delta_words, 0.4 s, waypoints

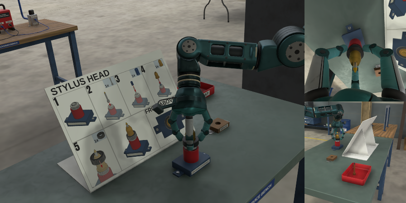R 68 499 783, 0 100 0, 12 0 99, 45, tips 0 -31 152, 27 15 152, -27 15 152. Camera 1448, -3 43 90, 100 8 0

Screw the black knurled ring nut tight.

R away 1 cw 29 close 20t500513496i484491494m517490493
